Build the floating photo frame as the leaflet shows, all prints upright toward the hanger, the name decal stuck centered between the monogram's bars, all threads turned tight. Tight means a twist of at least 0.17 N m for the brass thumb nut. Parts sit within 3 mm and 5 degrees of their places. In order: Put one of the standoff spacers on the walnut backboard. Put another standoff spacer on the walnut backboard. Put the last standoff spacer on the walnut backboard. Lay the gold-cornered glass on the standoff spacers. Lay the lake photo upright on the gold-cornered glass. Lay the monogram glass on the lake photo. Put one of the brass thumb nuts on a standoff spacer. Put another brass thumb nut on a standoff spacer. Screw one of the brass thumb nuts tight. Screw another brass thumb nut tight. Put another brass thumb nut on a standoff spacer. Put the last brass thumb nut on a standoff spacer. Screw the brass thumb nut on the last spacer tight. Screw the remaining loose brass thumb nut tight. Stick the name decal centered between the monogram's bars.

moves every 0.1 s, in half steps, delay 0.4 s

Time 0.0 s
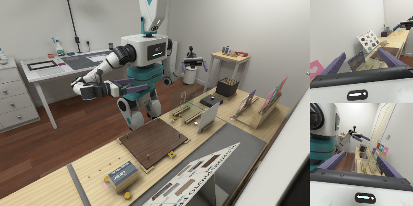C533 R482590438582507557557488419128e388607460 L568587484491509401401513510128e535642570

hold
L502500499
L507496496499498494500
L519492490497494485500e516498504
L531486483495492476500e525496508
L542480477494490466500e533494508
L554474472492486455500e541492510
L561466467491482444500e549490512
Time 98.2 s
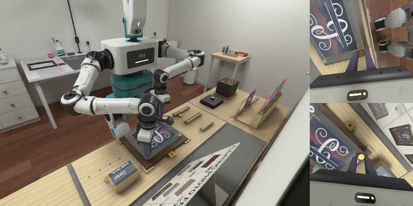C533 R495643362500600500467500406024e422585377 L509643431500600500453500588024e565566480

R502500499498616500500 L498500500500616500500
R502500499500616500500 L498500500500616500500
R502500499500616500500 L498500500500616500500
R500500498500616500500 L498500500500616500500
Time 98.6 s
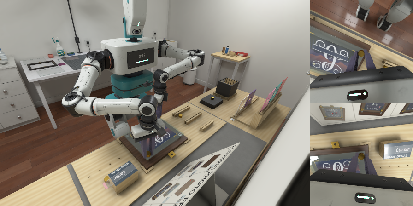C533 R495643362500600500406500465024e423586378 L509643431500600500538500593024e565565480

R500500498500616500500 L500500500500616500500
R500500498500616500500 L500502500500616500500
R500500500500608500500 L500502500500608498500
R500500500500568500500 L500500500500566498500
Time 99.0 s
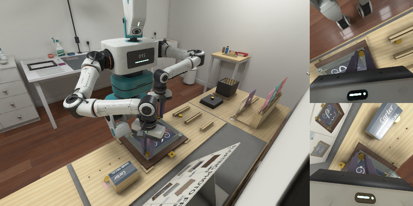C533 R495643362500600500413500550024e423589378 L509643431500600500596500530024e565565480

L500500500500522500500
L500500500500504500500
R500500500500500500500
R500500500500500500510 L500500500500498500510
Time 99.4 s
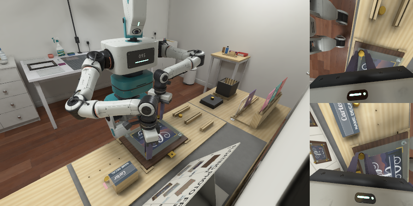C533 R495643362500600500481500598024e424592379 L509643431500600500585500447024e565565480

R500500500500496500500 L500500500500496500500
R500500500500484500500 L500500500500486500500
R500500500500446500500 L500500500500446500500
R500500500500406500500 L500500500500406500500
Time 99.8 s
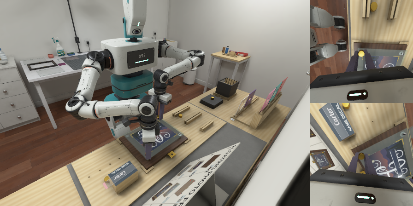C533 R495643362500600500492500600024e424592379 L509643431500600500579500439024e565565480

R500500500500388500500 L500500500500388500500e500496500
R500500500500384500500 L500500500500384500500
R500500500500384500500 L500500500500384500500
R500500500498384500500 L500500500500384500500
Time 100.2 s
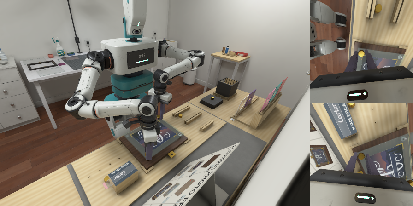C533 R496643362500600500473500596034e424591379 L509643431500600500589500455034e565566480

R500500500499384498500 L500500500500384500500
R500500500500384500500 L500500500500384500500
R500500498500386500500 L500500500500384500500
R500500500500386500500 L500500500500384500500e500494500
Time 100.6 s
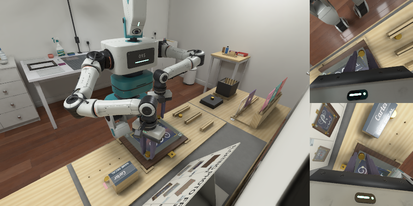C533 R495644362500600500409500541034e423589378 L509643431500600500592500539034e565565479

R498500501500384500500 L500500500500386500500
R500498500500384500500 L500500500498386500500
R502500500500384500500 L500502500498384500500
R502500500500384500500 L500500500500384500500
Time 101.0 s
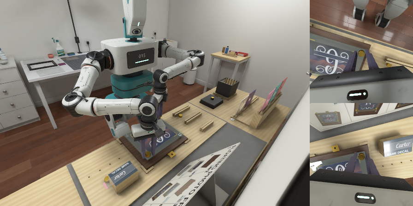C533 R496643362500600500410500456034e423586378 L509643431500600500529500596034e565566479

R500500500500384500500 L500500500500384502500
R498500500500384500500 L500500500500384500500
R500500500500384500500 L500500500500384500500
R500500500500384500500 L498500500500384500500
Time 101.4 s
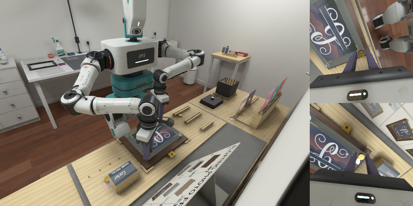C533 R496643362500600500476500403034e422584377 L509644431501600500445500583034e565565479

R500500500500386500500 L500500500498386500500
R500500500502386500500 L500500500500386500500e500496500
R500500500500384500500 L500500500500384500500
R500500500500384500500 L500500500500384500500
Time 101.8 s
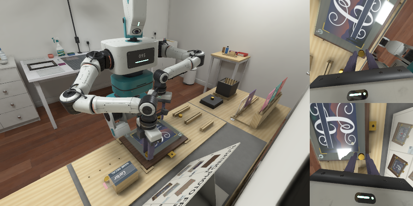C533 R496644362500600500560500420034e422582377 L509643431500600500401500510034e565566479

R500500500500384500500 L500500500500384500500
R500500500500384500500 L502500500500384500500
R500500500500384500500 L500500500500384500500
R500500500500392500466 L500500500500394500466e497496497
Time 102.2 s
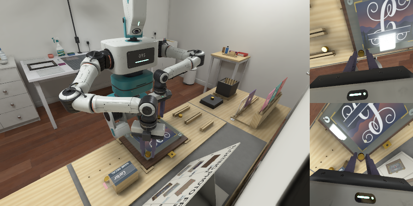C533 R496643362500600500600500495034e422580376 L509643431500600500428500430034e565565479

R500500500500436500500 L500500500500438500500
R500500500500492500500 L500500500500492500500
R500500500500552500500 L500500500500550500500
R500500500500594500500 L500500500500594500500
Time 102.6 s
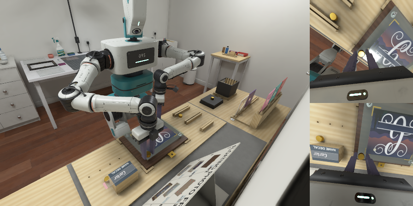C533 R495643362500600500567500574034e422579376 L509643431500600500509500400034e565566480

R500500500500612500500 L500500500500612500500
R502500500500616500500 L500500500500616500500
R502500500500616500500 L500500500500616500500
R502500500500616500500 L500500500500616500500
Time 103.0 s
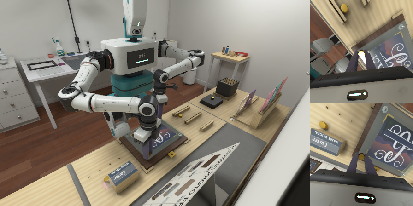C533 R495644362500600500559500581024e422579376 L509644431500600500519500402023e565565480

R502500500500616500500 L500500500500616498500
R502500500500616500500 L500500500500616498500
R502500500500616500500 L500500500500616500500
R502500500500614500500 L498500500500616500500
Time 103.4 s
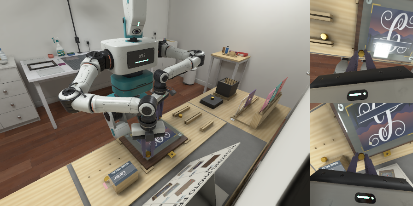C533 R495644362500600500600500508024e422581376 L509644431500600500438500422023e566566480

R502500500500614500500 L498500500500616500500
R502500500500616498500 L498500500500616500500
R502500500500616498500 L498500500500616500500
R502500500500616500500 L498500500500616500500
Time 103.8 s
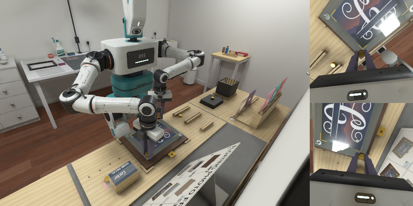C533 R495644362500600500569500428024e422582377 L509644431500600500400500498023e565566480

R502500500500616500500 L498500500500616500500
R502500500500616498500 L498500500500616500500
R502500500500616498500 L498500500500616500500e497492497
R502500500500616500500 L498500500500616500500
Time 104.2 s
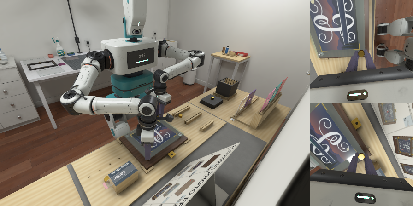C533 R495644362500600500489500401024e422584377 L509644431500600500435500576023e565566480

R502500499500616500500 L498500500500616500500
R502500499500616500500 L498500500500616500500
R502500499500616500500 L498500500500616500500
R502500500500616500500 L498500500500616500500
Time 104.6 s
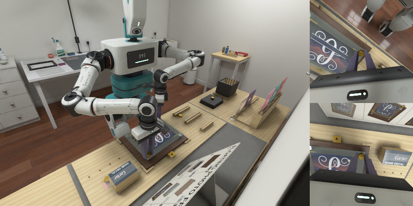C533 R495644362500600500416500445024e422586378 L509644431500600500517500599023e565565480

R500500500500616500500 L498500500500616500500
R500500500500616500500 L500500500500616500500
R500500500500616500500 L500500500500616500500
R500500500500608500500 L500500500500608500500
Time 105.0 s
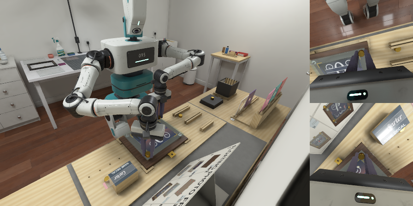C533 R495644362500600500405500530024e423588378 L509644431500600500587500549023e565565480

R500500500500568500500 L500500500500568500500
hold
hold
hold
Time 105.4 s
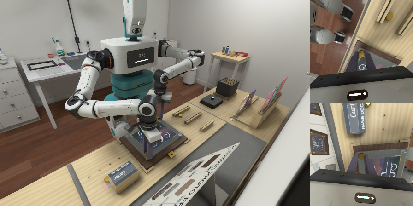C533 R495644362500600500462500593024e424591379 L509644431500600500593500464023e565565480

R500500500500496500510 L500500500500496500510
R500500500500486500500 L500500500500486500500
R500500500500448500500 L500500500500448500500
R500500500500408500500 L500500500500408500500
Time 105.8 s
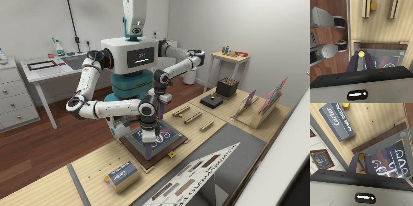C533 R495644362500600500491500600024e424592380 L509644431500600500579500438023e565565480

R500500500500392500500 L500500500500392500500
R500500500500390500500 L500500500500390500500
R500500500500388500500 L500500500500390500500
R500500500500388500500 L500500500500390500500e497494497
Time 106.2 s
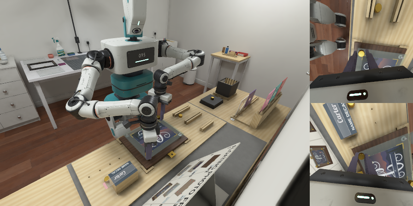C533 R495644362500600500473500596025e424592380 L509644431500600500589500454033e565565480

R500500500500390500500 L500500500500388500500
R500500500500390498500 L500500500500388500500
R500500500500388498500 L500500500500390500500
R500500500500388500500 L500500500500390500500
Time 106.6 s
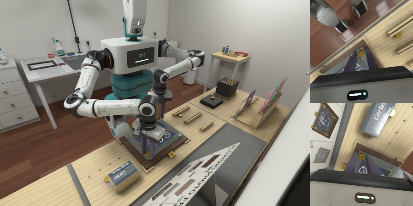C533 R495644362500600500411500545034e423589379 L509644431500600500594500534033e565566480

R500500500500390500500 L500500500500388500500
R500500500500390500500 L500500500500388500500
R500500500500388500500 L500500500498390500500
R500500500500388500500 L500500500498390500500
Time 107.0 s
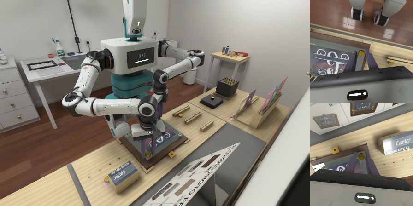C533 R495644362500600500407500463034e423587378 L509644431500600500537500593033e565565479

R500500500500390498500 L500500500500390500500e500498500
R500500500500390500500 L500500500500390500500
R500500500500388500500 L500500500500388500500
R502500500500388500500 L500500500500388500500
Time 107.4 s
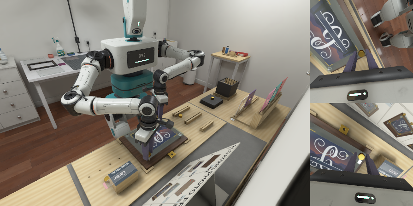C533 R495644362500600500466500406034e422584377 L509644431501600500455500589033e565566479

R500500500500390500500 L500500500500390500500
R498500500500390500500 L500500500498390500500
R498500500500390500500 L500500500498388500500e500496500
R500500500500388500500 L500500500500390500500
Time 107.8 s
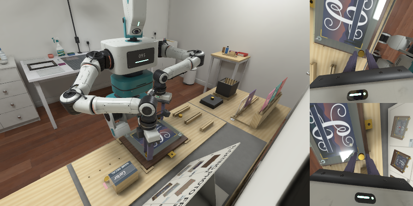C533 R496644362500600500548500412034e422583377 L509644431500600500403500526033e565566479

R502500499500388500500 L500500500500390500500
R500500498500390500500 L500500500500388500500
R500500500500390500500 L500500500500388500500
R500500500500398500466 L500500500500398500466
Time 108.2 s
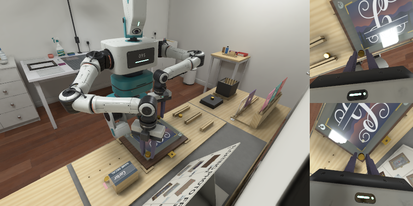C533 R495644362500600500597500477034e422581376 L509644431500600500417500445033e565566480

R500500500500440500500e498498500 L500500500500440500500e500494500
R500500500500492500500 L500500500500492500500
R500500502500550500500 L500500500500550500500
R500500502500594500500 L500500500500594500500
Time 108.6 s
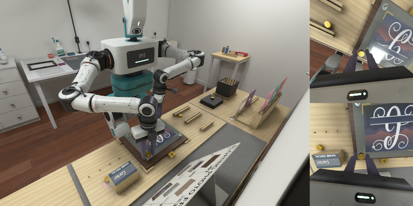C533 R495644362500600500582500558034e422580376 L509644431500600500486500401033e565566480

R500500502500610500500 L500500500500612500500
R500500502500614500500 L500500500500614500500
R501500502502614500500 L500500500500614500500
R501500502502614500500 L500500500500614500500
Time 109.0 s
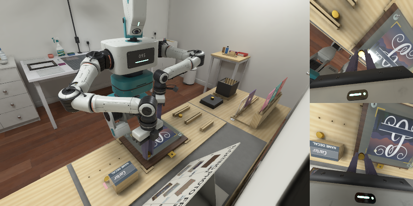C533 R495644362500600500576500565024e422580376 L509644431500600500496500400024e565565480

R501500502500614500500 L500500500500614500500
R501500502500614500500 L498500500500614500500
R501500502500614500500 L498500500500614500500
R502500500500616500500 L498500500500614500500
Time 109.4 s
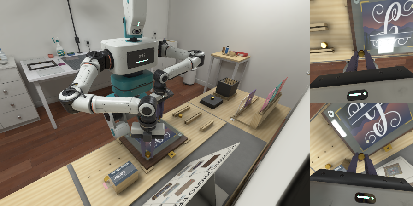C533 R495644362500600500599500486024e422581376 L509644431500600500422500438024e565566480

R504500501500616500500 L500500500500614500500
R504500501500614498500 L500500500500614500500
R504500501500614498500 L500500500500616500500
R502500500500614500500 L498500500500616500500
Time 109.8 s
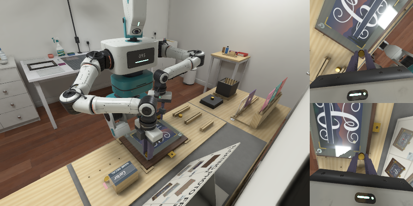C533 R495644362500600500553500416024e422583377 L509644431500600500402500519024e565566480

R502500500500616500500 L498500500500614500500
R502500500500616500500 L500500500500614500500
R502500500500616500500 L502500500500616500500
R502500500500616500500 L502500500500616500500
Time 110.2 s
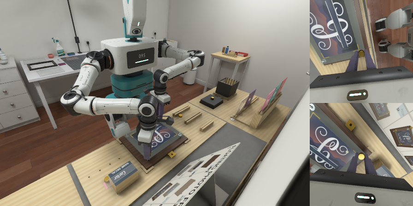C533 R495644362500600500470500405024e422585377 L509644431500600500451500587024e565566480

R502500500500616500500 L500500500500616500500
R502500500500616500500 L500500500500616500500
R502500500500618500500 L500500498500616500500
R502500500500618500500 L500500500500616500500e498492500
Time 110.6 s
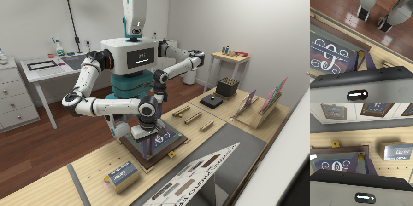C533 R495644362500600500408500461025e423587378 L509644431500600500534500594024e565566480

R502500500500616500500 L500500500500616500500
R500500500500612500500 L500500500500612500500
R500500500500592500500 L500500500500592500500
R498500500500566500500 L500500500500568500500
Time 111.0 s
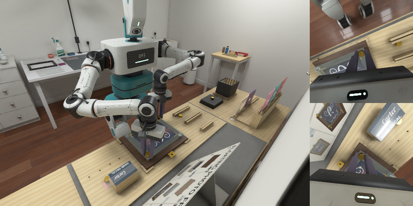C533 R495644362500600500411500546025e423589379 L509644431500600500594500535024e565566480

R500500500500542500500 L500500500498544500500
R500500500500526500500 L500500500498526500500
R500500500500514500500 L500500500500514500500
hold
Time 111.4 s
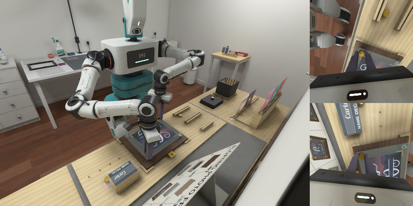C533 R496644362500600500470500595025e424592379 L509644431500600500591500458024e565565479

hold
R498500500502502500514 L500500500500500500514
hold
hold
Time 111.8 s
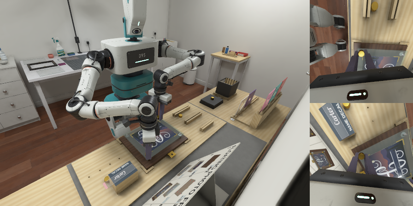C533 R496644362500600500491500600024e424593380 L509644431500600500579500439024e565565480

hold
hold
hold
hold
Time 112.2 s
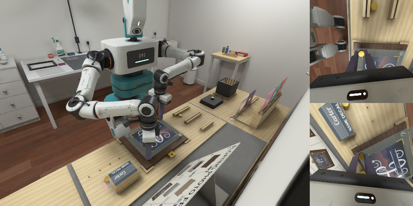C533 R496644362500600500491500600023e424593380 L509644431500600500579500439034e565565479

hold
R500476500500474500500 L500478500500476500500
R495452497498444500506 L502460500500448500500
R469440482498420500500e471448483 L511464507500422500500
R441444465500404500508e446438483 L521482513500404500500
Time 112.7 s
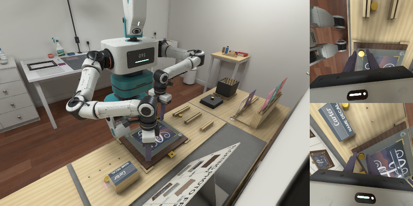C533 R495644362500600500492500600037e424593380 L509644431500600500579500439038e565565479

R417460451502396500500 L529494515500396500500
R404482446500394500500 L533502516500394500503e519490523
R401498443500394500500 L535506517502394500500
R402510444500394500500 L535506517502394500500
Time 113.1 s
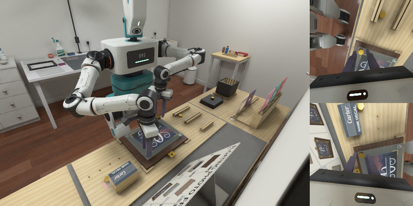C533 R493635360500600499456501590037e422586378 L510638432500600500596500471038e566562481

R414536448500394500500 L535506519500396500500
R426556457498394500500 L535506519500396500500
R447556471498394500500 L535506517500394500500
R467544482498398501500 L533506516500394500500e518496529
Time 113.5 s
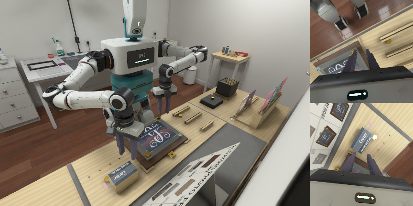C533 R473630349500600500405500532045e405579378 L517638435500600500588500548041e571560486

R486526490500414502500e493496502 L535506517500394500500e517494531
R488524499501434504500 L535506517500394500500e519498533
R489524503501462504500 L534506514500394500500e514500528
L534506514500394500503e515500530
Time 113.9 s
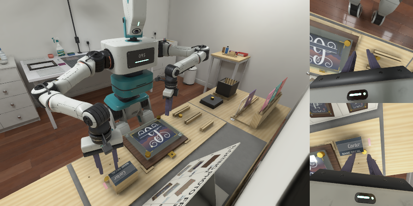C533 R457640340501600500411501454045e394579381 L525639439500600500527500596041e576561493

R501496502500498502500 L535506519500394500500e513498530
L535506519500394500500
L533506516500394500500
L533504516500394500500
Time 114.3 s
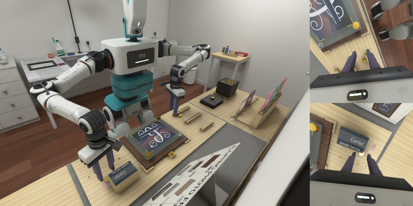C533 R455644338501600500444501417045e393578381 L532640443500600500449500586041e579560500

L535506517500394500500
L533506516500398500500
L525506514500410500500
L518504511500426500500e502496511
